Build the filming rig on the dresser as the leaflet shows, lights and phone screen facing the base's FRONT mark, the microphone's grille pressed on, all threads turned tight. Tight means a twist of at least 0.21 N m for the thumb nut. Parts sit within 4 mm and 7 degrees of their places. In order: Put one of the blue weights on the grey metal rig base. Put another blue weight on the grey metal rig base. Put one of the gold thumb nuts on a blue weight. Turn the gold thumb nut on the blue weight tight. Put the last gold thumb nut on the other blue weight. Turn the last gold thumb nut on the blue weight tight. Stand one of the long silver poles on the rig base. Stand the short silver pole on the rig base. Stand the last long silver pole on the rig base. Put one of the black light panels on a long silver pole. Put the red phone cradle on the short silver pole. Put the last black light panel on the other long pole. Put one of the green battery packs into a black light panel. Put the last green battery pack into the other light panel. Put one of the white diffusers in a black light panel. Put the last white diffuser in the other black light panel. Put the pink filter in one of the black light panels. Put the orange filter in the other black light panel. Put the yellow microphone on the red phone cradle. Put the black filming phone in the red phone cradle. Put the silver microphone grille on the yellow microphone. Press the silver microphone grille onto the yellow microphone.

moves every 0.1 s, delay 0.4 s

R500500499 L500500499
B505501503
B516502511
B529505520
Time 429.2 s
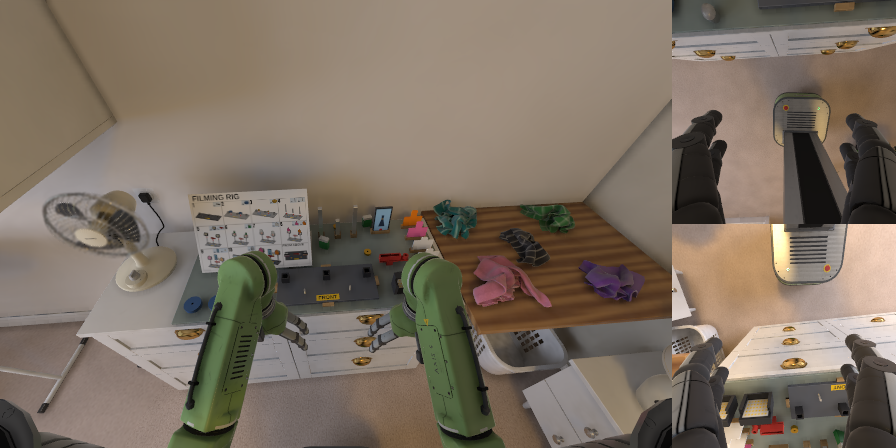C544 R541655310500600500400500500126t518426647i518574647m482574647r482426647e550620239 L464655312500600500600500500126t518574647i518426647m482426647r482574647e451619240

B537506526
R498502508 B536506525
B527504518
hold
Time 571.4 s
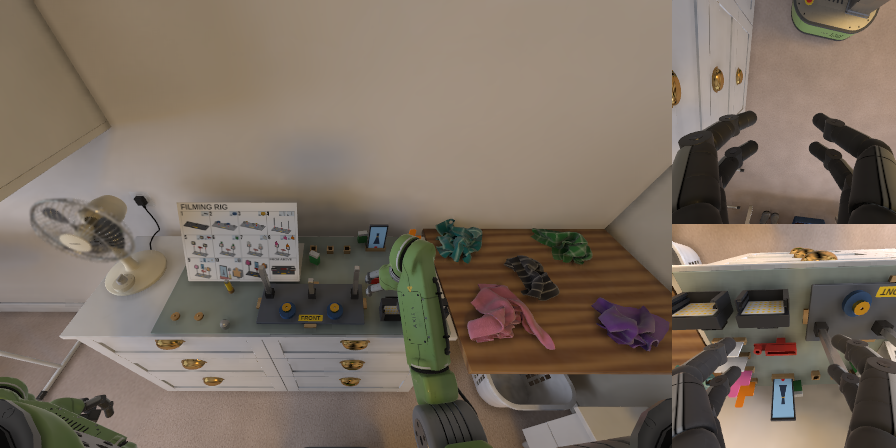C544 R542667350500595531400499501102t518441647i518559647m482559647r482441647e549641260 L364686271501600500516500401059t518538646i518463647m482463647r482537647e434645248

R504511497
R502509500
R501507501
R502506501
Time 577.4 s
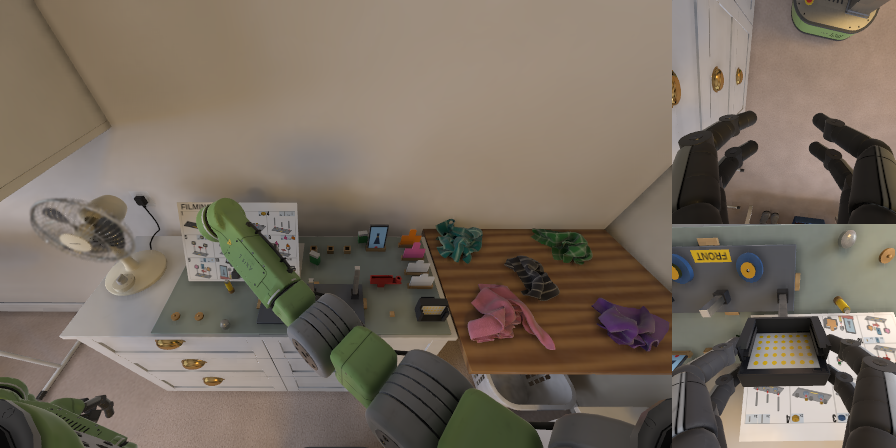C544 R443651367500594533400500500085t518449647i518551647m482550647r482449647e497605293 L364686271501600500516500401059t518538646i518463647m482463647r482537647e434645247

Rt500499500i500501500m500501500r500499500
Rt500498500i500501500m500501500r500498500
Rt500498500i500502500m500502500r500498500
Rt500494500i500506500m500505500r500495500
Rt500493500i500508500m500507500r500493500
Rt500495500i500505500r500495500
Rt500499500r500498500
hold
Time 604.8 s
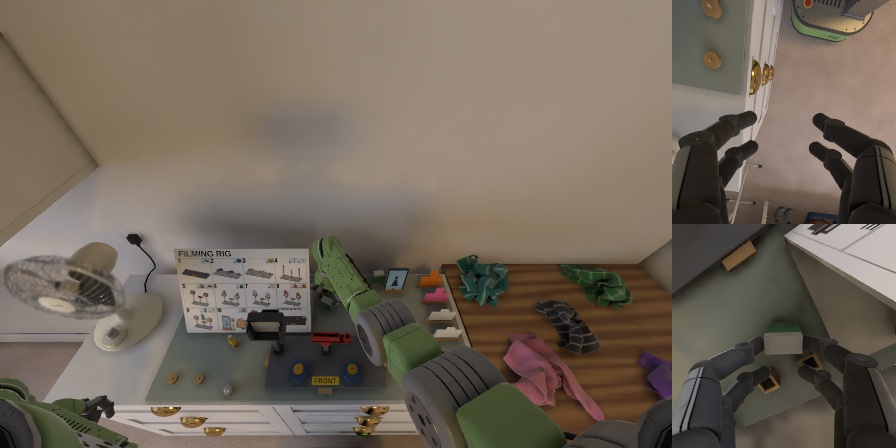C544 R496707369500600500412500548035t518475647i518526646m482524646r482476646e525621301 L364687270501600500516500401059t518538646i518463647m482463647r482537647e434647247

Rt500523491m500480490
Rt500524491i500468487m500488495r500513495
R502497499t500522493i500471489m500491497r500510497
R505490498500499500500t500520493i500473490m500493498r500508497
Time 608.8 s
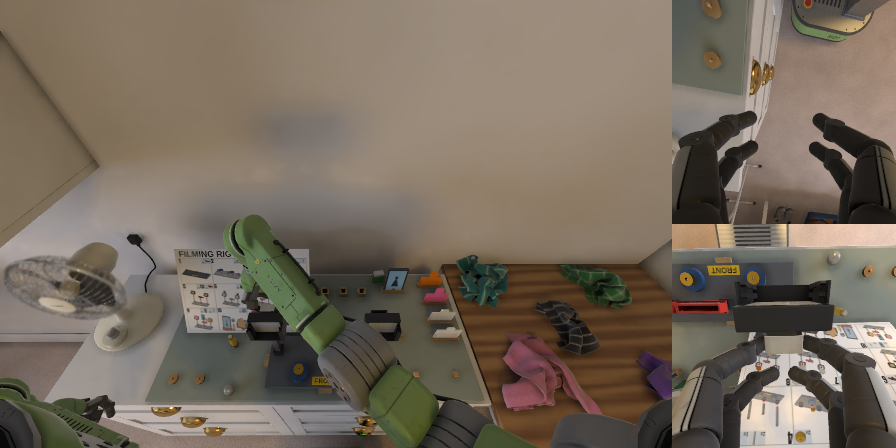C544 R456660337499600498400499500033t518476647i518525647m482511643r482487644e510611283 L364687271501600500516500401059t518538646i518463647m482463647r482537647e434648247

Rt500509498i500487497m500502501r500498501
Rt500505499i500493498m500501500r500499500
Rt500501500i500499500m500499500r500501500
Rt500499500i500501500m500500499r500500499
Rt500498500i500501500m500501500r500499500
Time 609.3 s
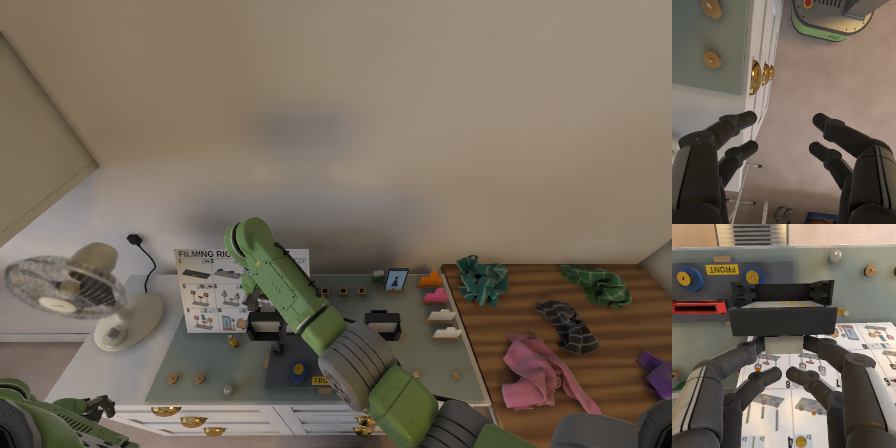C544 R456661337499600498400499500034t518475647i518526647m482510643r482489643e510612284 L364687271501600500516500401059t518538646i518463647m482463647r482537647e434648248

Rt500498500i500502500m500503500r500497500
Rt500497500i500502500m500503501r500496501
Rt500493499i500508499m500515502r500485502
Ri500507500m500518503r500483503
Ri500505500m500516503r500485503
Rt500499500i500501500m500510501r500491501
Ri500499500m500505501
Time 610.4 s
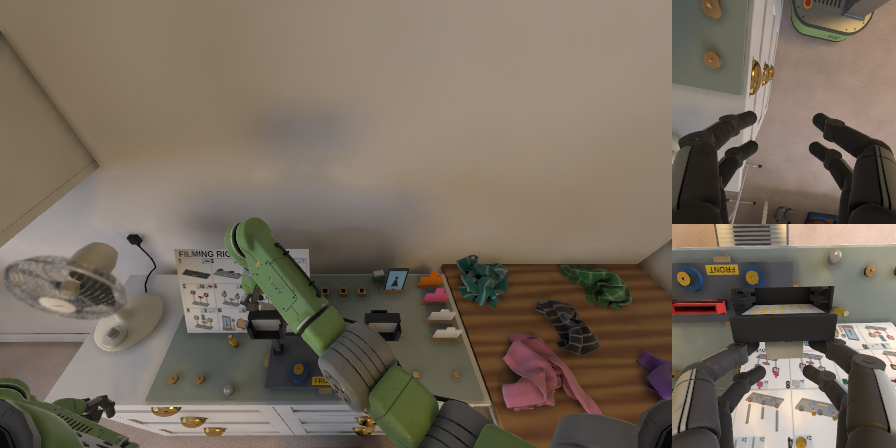C544 R456661337499600498400499500051t518467646i518534647m482531646r482469646e510612284 L364687271501600500516500401059t518538646i518463647m482463647r482537647e434648248

R503472499t500508499i500489498m500489498r500511498
R510475501501499499500t500502500i500497500m500497500r500503500
R522483505i500501500m500502500r500499500
R534494510501499498500
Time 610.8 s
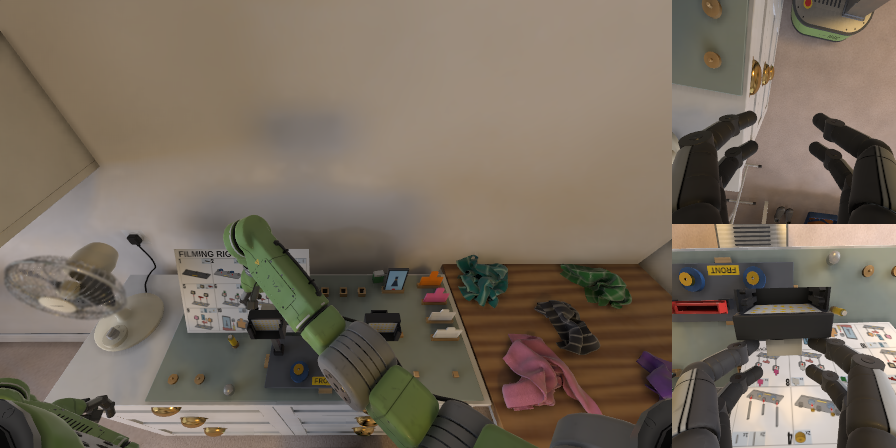C544 R456656337499600498400499500050t518467646i518533647m482532647r482467646e510609284 L364687271501600500516500401059t518538646i518463647m482463647r482537647e434648247

R544507513502498497500
R548517516503497497500
R548523517503497496500
R546526517503498496500
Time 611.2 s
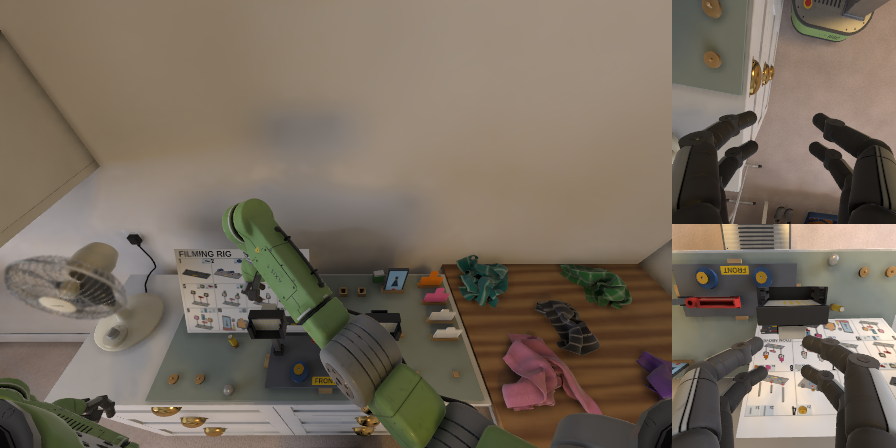C544 R463647339499600499400499499043t518470646i518529646m482529646r482471646e514605284 L364687271501600500516500401059t518538646i518463647m482463647r482537647e434648248

R543527517503498497500e518514498
R537524515503498497500
R529517511
R518509507
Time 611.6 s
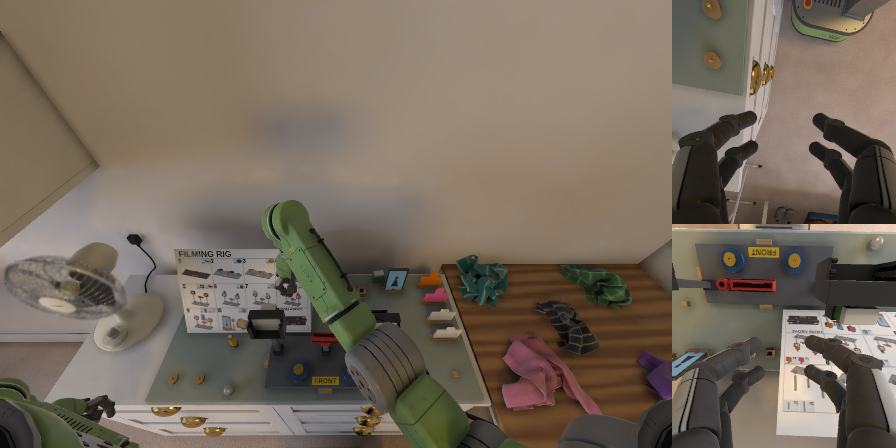C544 R485657348505600504400505495045t518469646i518530646m482531646r482470646e523613282 L364687271501600500516500401059t518538646i518463647m482463647r482537647e433648248

R508503503
hold
hold
hold
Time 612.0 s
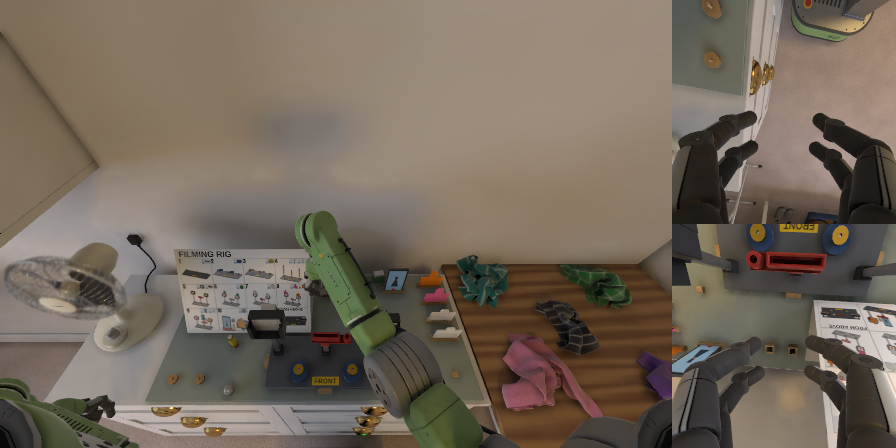C544 R497665353507600506401508493045t518469646i518530646m482531646r482470646e529617282 L364687271501600500516500401059t518538646i518463647m482463647r482537647e433648248

R501504498e500505500 L501504499e499505500
R501512498e500513500 L501512499e499514500
R501520499e500520500 L501520499e500520500
R501523500e500522500 L501523499e500521500
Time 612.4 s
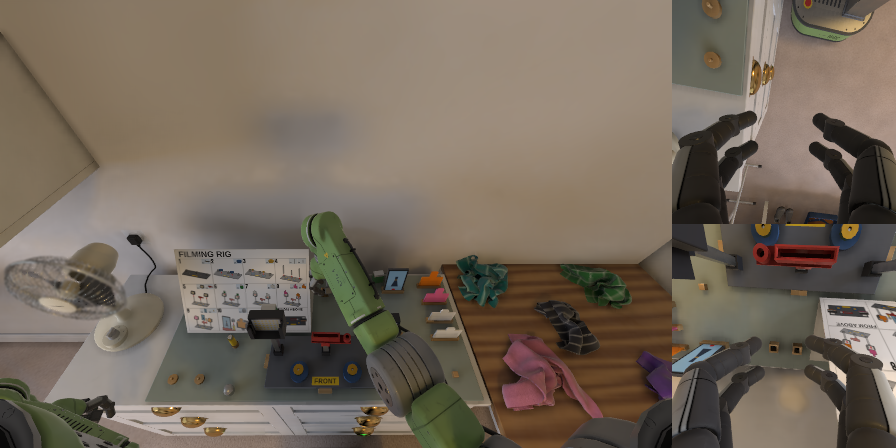C544 R498666354507600506401508493045t518469646i518530646m482531646r482470646e529617282 L364687271501600500516500401059t518538646i518463647m482463647r482537647e433648248

R501524500e500522500 L501524499e501521500
R501521499e500521500 L501521499e500521500
R501514498e500518500 L501514499e498520501
R501505498
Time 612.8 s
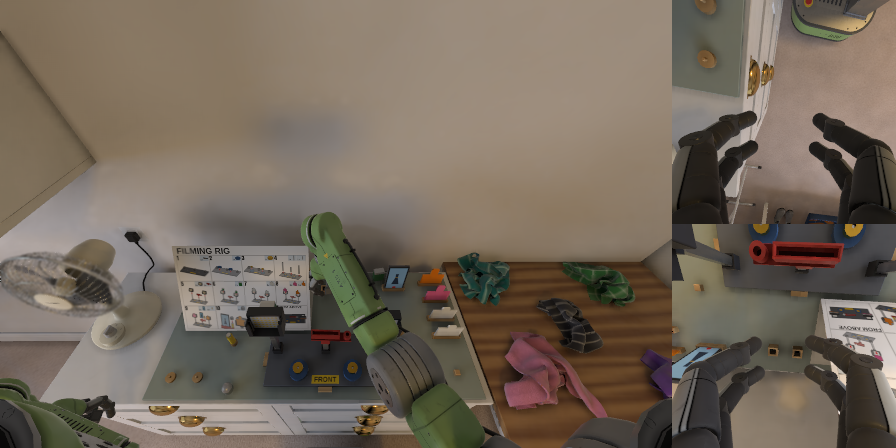C544 R498666354507600506401508493045t518469646i518530646m482531646r482470646e529618282 L364688271501600500517500401059t518538646i518463647m482463647r482537647e433650248

hold
hold
hold
hold
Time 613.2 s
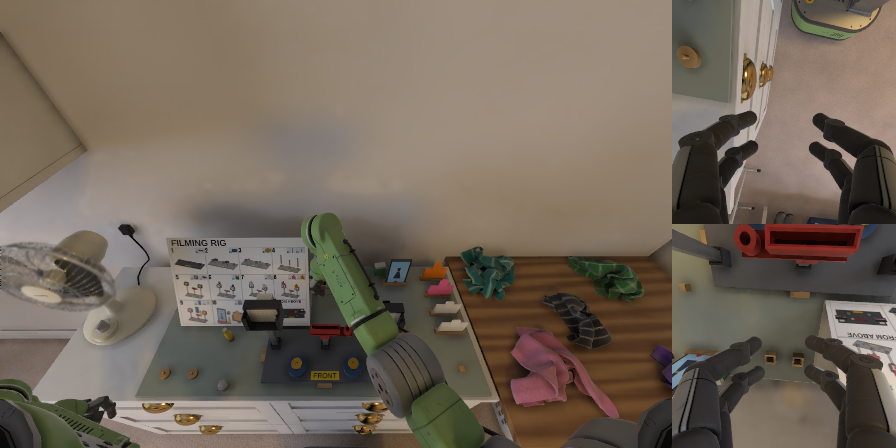C544 R498665353507600506401508493045t518469646i518530646m482531646r482470646e529617282 L364687270501600500516500401059t518538646i518463647m482463647r482537647e433648247

R511503510501499500500
R522506522501499499500
R532508533502499498500
R537509542502498498500
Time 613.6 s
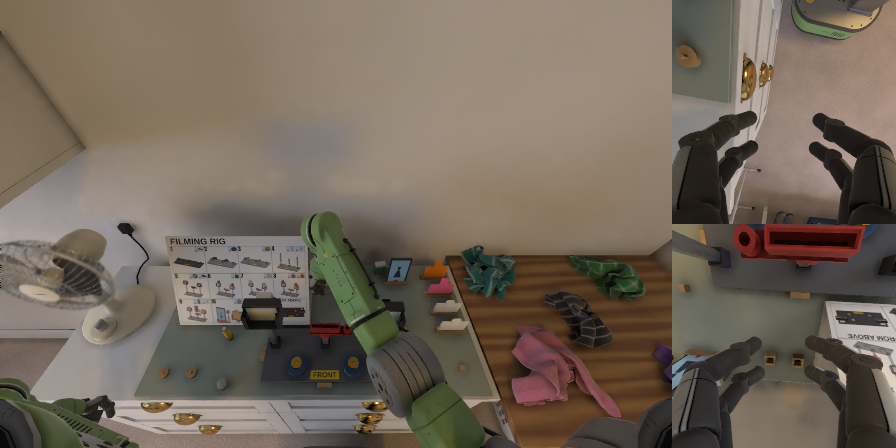C544 R498665353507600506401508493045t518469646i518530646m482531646r482470646e529617282 L364687271501600500516500401059t518538646i518463647m482463647r482537647e433648248

R538509547503498498500
R537507549504498498500
R538505547504498497500
R541504544504497497500
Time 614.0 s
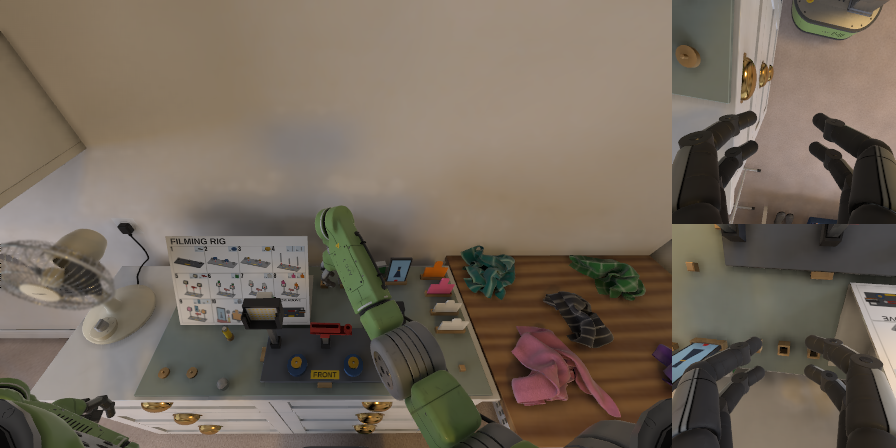C544 R510669368510599508401510491045t518469646i518530646m482531646r482470646e532616291 L364687271501600500516500401059t518538646i518463647m482463647r482537647e433648248

R544510534505497497500
R544517522504498498500
R532521511503499499500
R516519505
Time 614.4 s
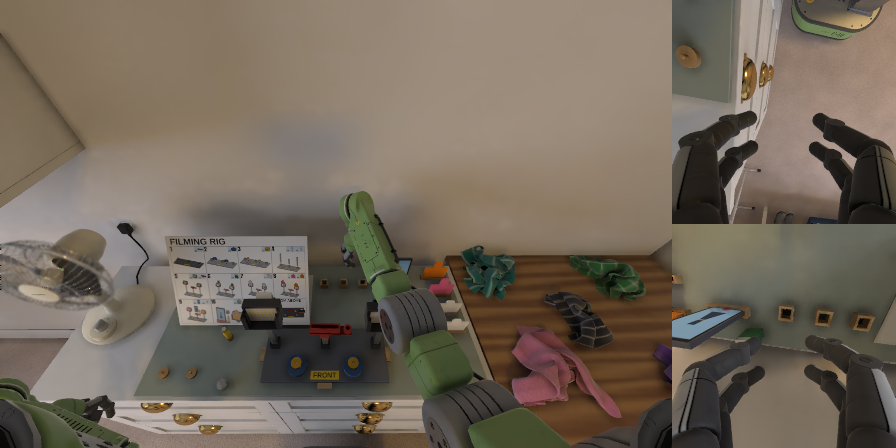C544 R527672388513598512402515488045t518469646i518530646m482531646r482470646e536609305 L364687270501600500516500401059t518538646i518463647m482463647r482537647e433648247

R505513501
hold
hold
hold
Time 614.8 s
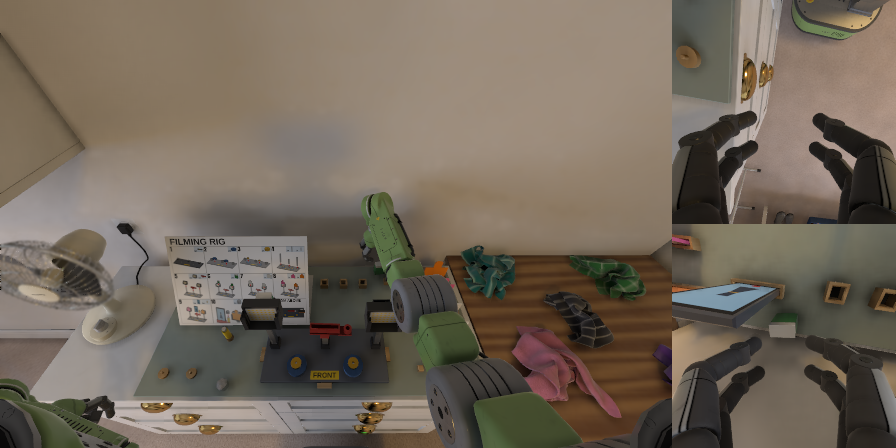C544 R540680395515598516402517487045t518469646i518530646m482531646r482470646e541610309 L364687270500600500516500401059t518538646i518463647m482463647r482537647e433648247

R503511500
R504522501500501500500
R504523502
R503519503t500502500i500498500m500498500r500502500
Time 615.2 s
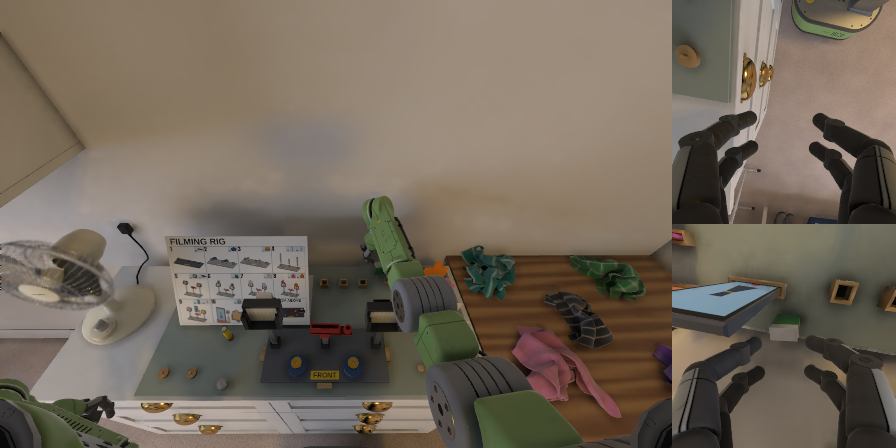C544 R541682395515597517402517487045t518469646i518530646m482531646r482470646e542610309 L364687270501600500516500401059t518538646i518463647m482463647r482537647e433648247

R503511501t500505500i500495500m500492500r500507500
Rm500490500r500509500
R501499498t500505500i500495500m500496500r500504500
Rt500505500i500495500m500496500r500504500
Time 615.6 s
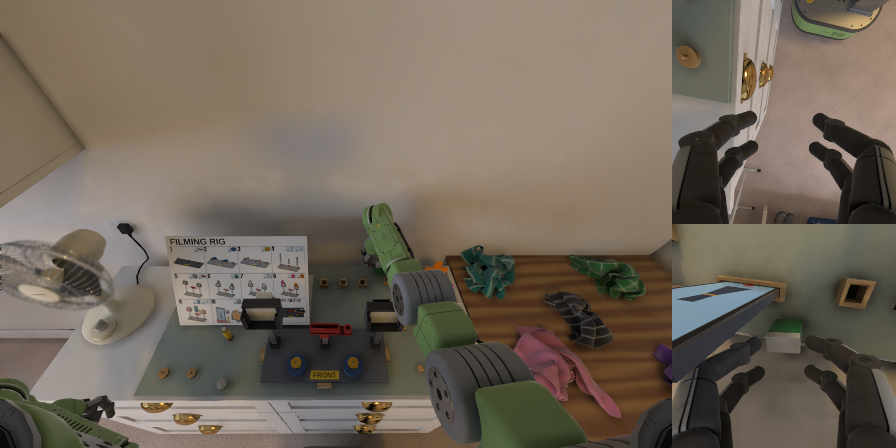C544 R542691397515598516402517488044t518470646i518530646m482531646r482470646e541608313 L364687270501600500516500401059t518538646i518463647m482463647r482537647e433648247

Rt500505499i500493498m500494498r500505499
Rt500513495i500480493m500482493r500517494
Rt500521491i500469487m500473487r500527488
Rt500522491i500468486m500476489r500524489
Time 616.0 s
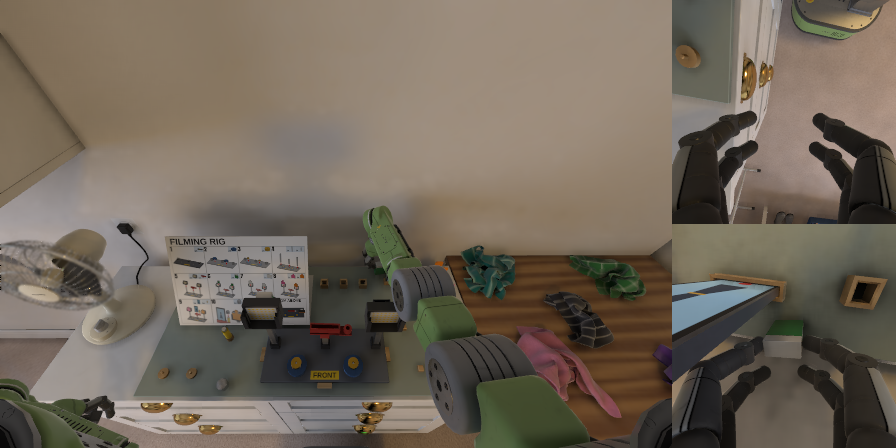C544 R542692397515597516402517488036t518475647i518526647m482523646r482477646e542608313 L364687270501600500516500401059t518538646i518463647m482463647r482537647e433648247

Rt500523491i500465485m500484493r500516493
R501497498t500522492i500467487m500488496r500512495
R501485498t500520493i500469488m500490496r500511496
R501471497t500519493i500471489m500491496r500509496
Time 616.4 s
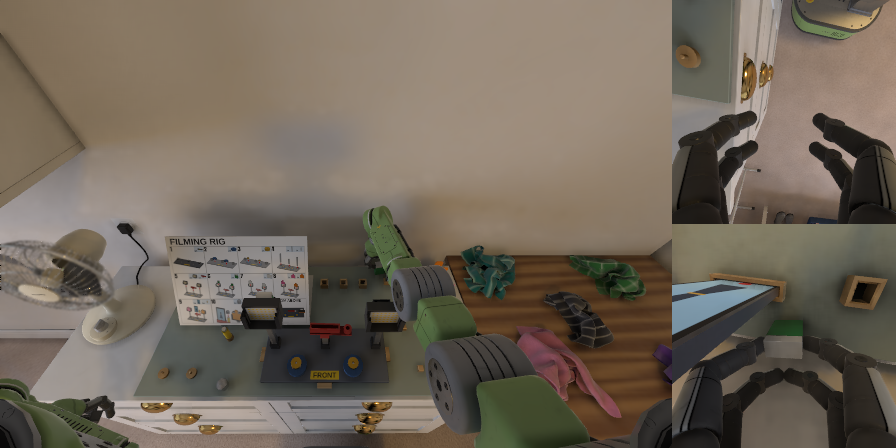C544 R542692397515597516402517488032t518477646i518525646m482505639r482494640e542608313 L364687270501600500516500401059t518538646i518463647m482463647r482537647e433648247

R497457494500501500500t500516495i500474491m500494498r500507497
R491451491500502500500t500515496i500477492m500497499r500504498e496492491 Le500501500
R483459485500502500500t500513496i500478493m500498499r500503499
R475474477499503500500t500512496i500481494m500499500r500501500
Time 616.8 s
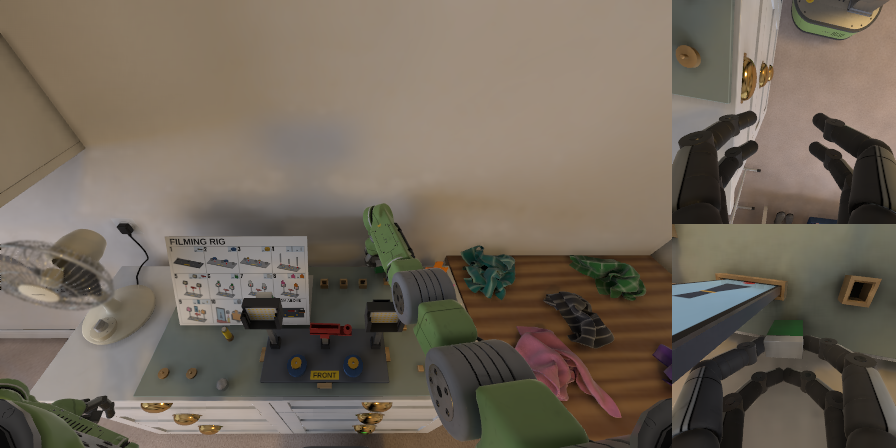C544 R542686397515597517402517488032t518477646i518525646m482505641r482494641e542609310 L364687270501600500516500401059t518538646i518463647m482463647r482537647e433648247

R468491467499503500500t500511497i500483495m500502501r500499501
R464503460499503500500t500509497i500485496m500503501r500497501
R464505455499503500500i500486497m500504502r500497501
R467501455t500508498i500487497m500504501r500496501
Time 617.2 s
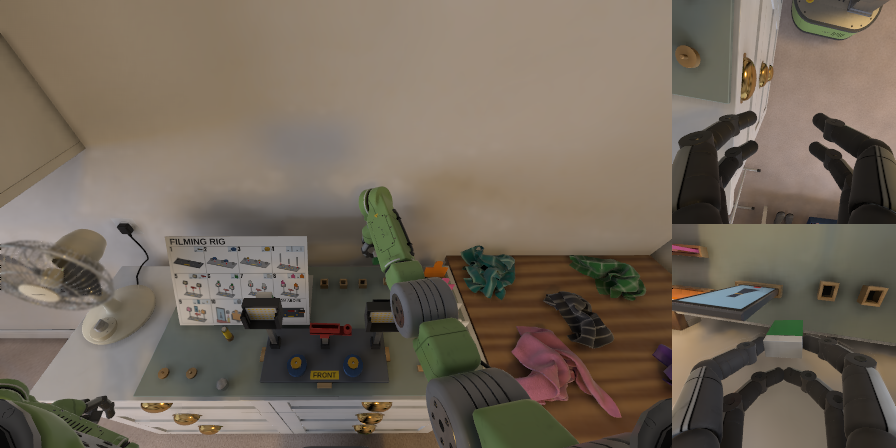C544 R535669391516597517402517491033t518476646i518525646m482506641r482493642e539609304 L364687270501600500516500401059t518538646i518463647m482463647r482537647e433649247

R475497462499502500500
R484494474m500501500
R492495487t500509498i500485496m500499500r500501500
Rt500510497i500484495m500497499r500502499
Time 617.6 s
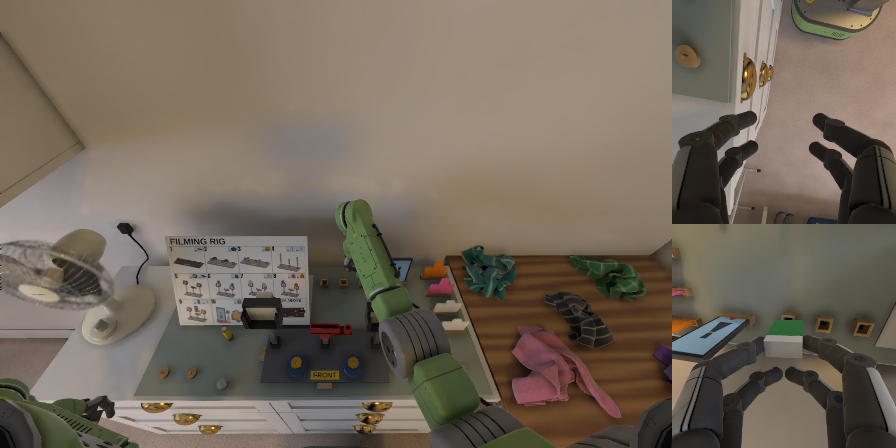C544 R519670373516597516402517494034t518476646i518526647m482510643r482490643e534617290 L364687270501600500516500401059t518538646i518463647m482463647r482537647e433648247

R500500499
Ri500485496m500499500
Rt500509497i500486496m500501500r500499500
Rt500508498i500487496m500502501r500498501
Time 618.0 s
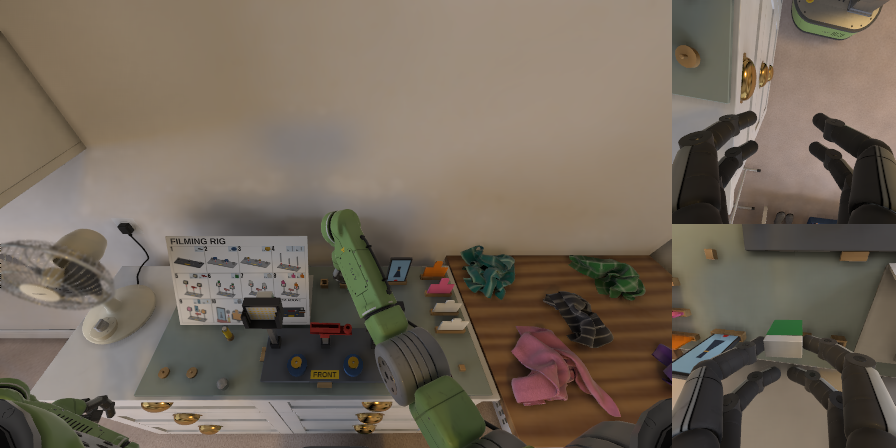C544 R515668366517597515402517495034t518476647i518525647m482510643r482489643e533618286 L364687271501600500516500401059t518538646i518463647m482463647r482537647e433649248

R501499498m500503501
Rm500501501
R501499499
hold
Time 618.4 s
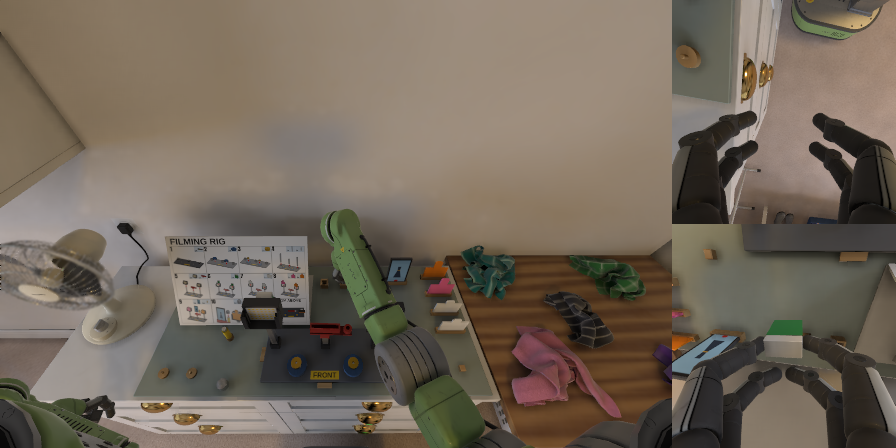C544 R514668366517597515402517495034t518476647i518525647m482509643r482489643e533618286 L364687270501600500516500401059t518538646i518463647m482463647r482537647e433648247

hold
R501496499t500508498i500488497m500501500r500499501 L501497499
R501490499i500489497m500502500e500490500 L501490499e500491500
R501482499t500507498r500498500e500481499 L501482499e500481500
R501476498r500499500e500476500 L501476499e500476500
R501476498t500508498i500488497e500476500 L501475499e499477500
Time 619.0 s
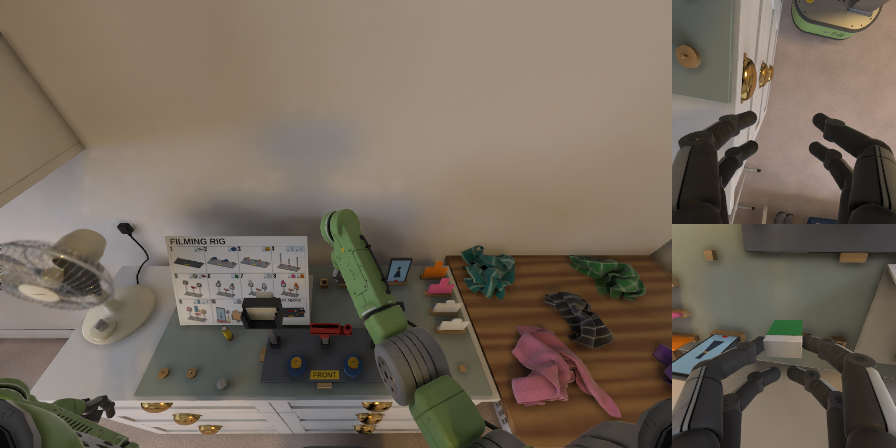C544 R514668366517598515402517495034t518476647i518525647m482511644r482488644e533618285 L364687270501600500516500401059t518538646i518463647m482463647r482537647e433648247

R501477499t500510497i500486496m500497499r500503499e500477500 L501477499e499478500
R501483499i500485496m500496499r500504499e500482500 L501483499e500481500
R501491499e500491500 L501491499
Rm500499499r500501499e500499500
